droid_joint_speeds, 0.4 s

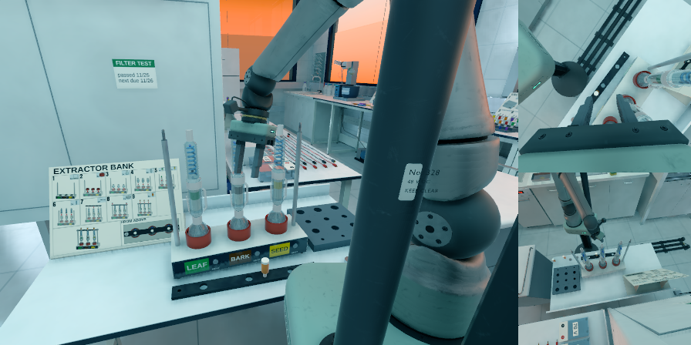R joints -37 12 2 115 17 59 -116, 322 301 337, -23 15 -96, 56 83 -1, 43. Torso joints 567. Base. Camera -281 272 569, 93 0 -36, 0 -100 1

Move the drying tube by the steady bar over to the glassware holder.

[-0.06, 0.15, -0.07, 0.68, 0.15, -1.06, 0.71, 0.61, 0.000, 0.000, 0.000, 0.000]
